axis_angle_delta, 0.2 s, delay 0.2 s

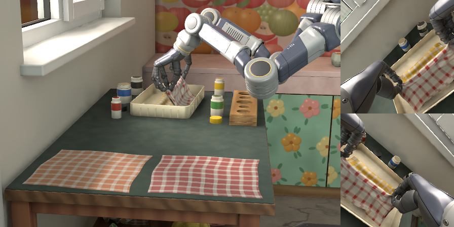R 597 -83 871, -3 0 -100, 100 3 -3, 0, tips 16 33 123, 21 48 125, 4 46 125, -13 47 121, -28 49 110. L 613 110 871, -3 0 -100, -98 21 3, 5, tips 14 -35 123, 21 -48 125, 4 -63 124, -13 -49 122, -28 -51 109. Base. Camera 368 1930 1278, 12 -96 -26, -99 -13 0

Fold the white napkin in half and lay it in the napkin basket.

right position: 1.7 -0.1 -2.0; rotation: -0.21 0.98 0.03 1.2; thumb: 0.0 1.2 -0.4; index: -0.1 -0.8 -0.3; middle: 0.0 -0.3 -0.2; ring: 0.0 0.1 0.0; little: 0.0 0.0 0.0
left position: 1.7 -0.1 -1.9; rotation: 0.09 1.00 0.00 1.3; gripper: 0.0; thumb: 0.2 -1.0 -0.3; index: -0.1 0.9 -0.3; middle: 0.0 0.0 0.0; ring: 0.0 0.0 0.0; little: 0.0 0.0 0.0
base: 0.0 0.0 0.0
